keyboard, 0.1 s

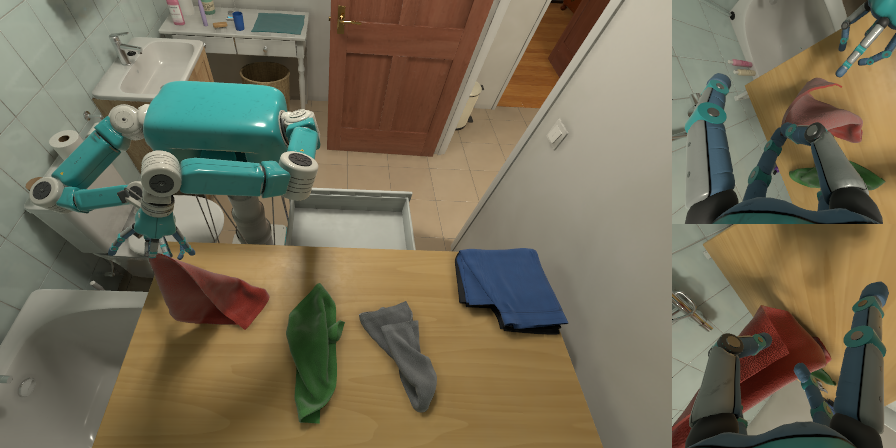R -467 898 472, 34 60 -72, 86 12 51, 40, tips 0 -27 123, 92 0 112, 0 26 123, -92 0 112. L -390 666 367, -34 88 -32, -35 20 91, 0, tips 0 4 122, 75 0 122, 0 -3 123, -83 0 119. Base. Camera 1881, 4 82 57, 100 -4 0

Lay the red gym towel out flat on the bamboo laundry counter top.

R> d9 f1 w1 e4
